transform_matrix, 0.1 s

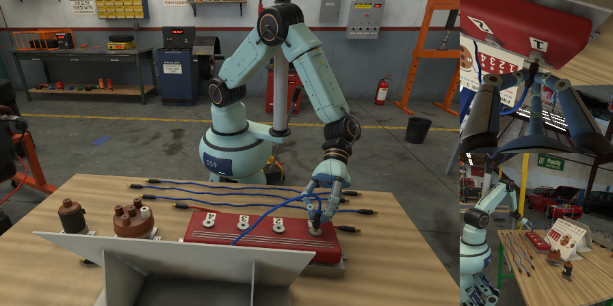R 330 503 117, 79 9 -61, -7 100 5, 6, tips 0 -22 145, 4 2 147, -5 3 147. Base. Camera 900 594 555, -76 -48 -44, -53 85 -1
matrix: -0.607 -0.072 0.791 0.330 -0.006 0.996 0.087 0.503 -0.795 0.048 -0.605 0.117; gripper: 0.006; thumb: 0.000 -0.022 0.145; index: 0.004 0.002 0.147; middle: -0.005 0.003 0.147
base: 0.000 0.000 0.000

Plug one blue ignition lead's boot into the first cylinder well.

matrix: -0.610 -0.075 0.789 0.332 -0.008 0.996 0.088 0.504 -0.792 0.047 -0.608 0.107; gripper: 0.036; thumb: 0.000 0.006 0.129; index: -0.031 -0.018 0.109; middle: 0.031 -0.018 0.109
